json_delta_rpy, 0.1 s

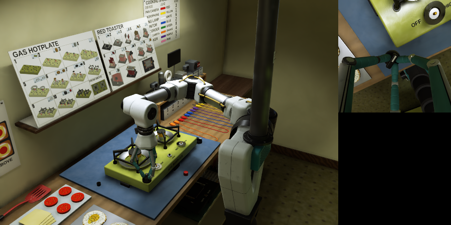R 402 15 128, 0 0 -100, -85 -52 0, 10, tips 0 -15 199, 7 6 199, -8 6 198. Base. Camera -216 832 914, 48 -76 -44, -85 -53 -1

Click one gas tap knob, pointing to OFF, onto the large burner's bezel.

{"arm": {"position": {"x": 3.7, "y": -9.8, "z": 0.0}, "rotation": {"roll": -0.2, "pitch": 0.2, "yaw": 11.3}, "grip": 0.00}}
